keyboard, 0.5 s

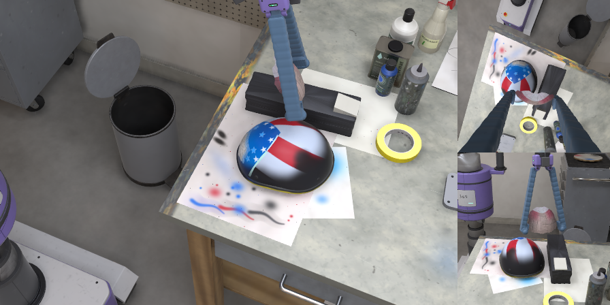R 159 1093 946, 24 97 -4, 12 1 99, 140. Camera 2094, 0 82 57, 100 0 0

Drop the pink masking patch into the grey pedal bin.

> a86 f3 w83 j2 x4
